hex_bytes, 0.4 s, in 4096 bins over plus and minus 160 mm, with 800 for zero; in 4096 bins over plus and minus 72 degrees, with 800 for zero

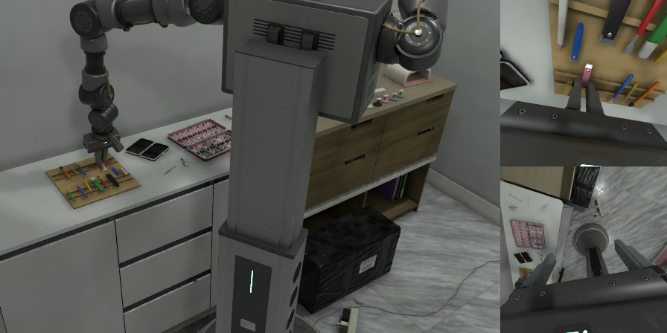R 312 556 1660, 0 100 0, 91 0 -41, 110. L -449 1024 1588, -18 96 24, -80 0 -60, 10. Base. Camera 1828, 3 54 84, 100 -6 0

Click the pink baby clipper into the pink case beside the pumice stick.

80080080080080080000081D5EB6D6879828989FFF800800800
